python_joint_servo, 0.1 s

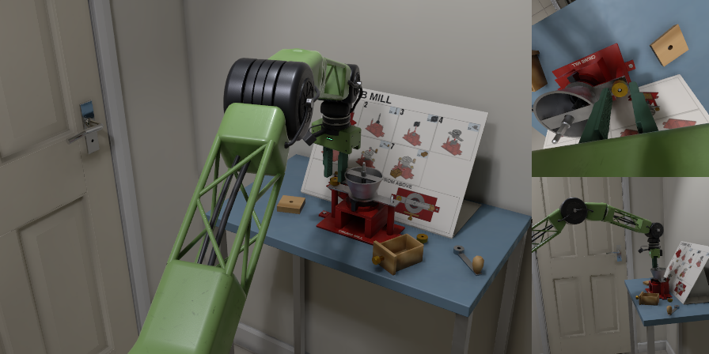R joints -3 54 57 0 69 23, 1088 61 110, 0 0 -100, 33 94 0, 29. Torso joints 580. Base. Camera -266 -352 832, 82 36 -45, 39 -92 -3
arm.servo_j([-0.058, 0.938, 0.994, 0.004, 1.211, 0.393])
arm.gripper.move(0.029)
torso.move(0.580)
base.move(0.000, 0.000, 0.000)

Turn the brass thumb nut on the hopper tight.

arm.servo_j([-0.059, 0.939, 0.992, 0.003, 1.213, 0.072])
